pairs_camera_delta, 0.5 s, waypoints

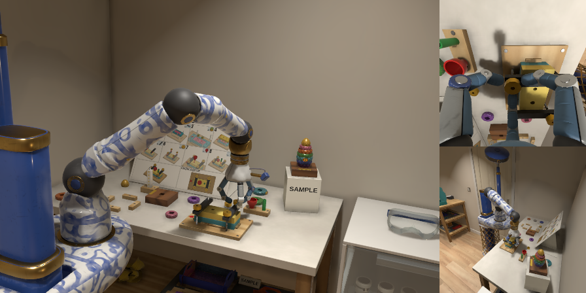R 57 193 1576, -4 96 29, -79 14 -59, 33, tips 0 -25 133, 21 12 132, -22 12 133. Base. Camera 708, 4 -96 -29

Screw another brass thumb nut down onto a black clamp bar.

position x=-1 y=+1 z=+0 rotation rx=-0.9 ry=+19.6 rz=+5.7 grip=-25 thumb thumb_x=+0 thumb_y=+7 thumb_z=-2 index index_x=-9 index_y=-5 index_z=-3 middle middle_x=+9 middle_y=-5 middle_z=-4 | base forward=+0 left=+0 turn_left=+0.0
